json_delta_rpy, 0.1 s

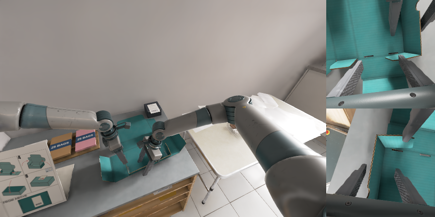R 503 1 37, -10 41 -91, 97 23 0, 70. L 570 96 91, 0 -11 -99, -97 -23 2, 89. Base. Camera 139 -21 721, 76 -19 -62, -25 -97 0

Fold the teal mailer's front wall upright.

{"right": {"position": {"x": -0.1, "y": 0.3, "z": 0.2}}, "left": {"grip": 0.70}}
